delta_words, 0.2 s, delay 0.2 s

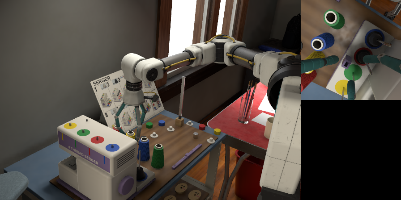R -39 704 1102, 0 100 0, -61 0 -79, 55, tips 0 -33 199, 29 17 199, -29 17 199. Base. Camera 1668, 2 44 90, 100 -4 0

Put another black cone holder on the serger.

R right 42 down 19 away 98 tipaway 0 close 1t500501500i500500500m500500500 B500500500
